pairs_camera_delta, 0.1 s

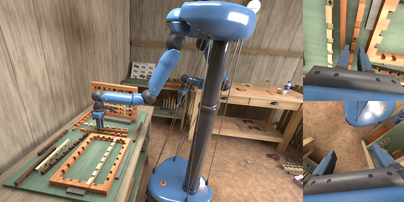R 282 7 1405, -6 92 38, -62 27 -74, 94. L -350 174 1021, -6 92 38, -15 37 -92, 24. Base. Camera 1472, 6 -92 -38

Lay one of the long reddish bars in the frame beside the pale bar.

R: position x=+0 y=+0 z=+0 | L: position x=-2 y=+17 z=+6
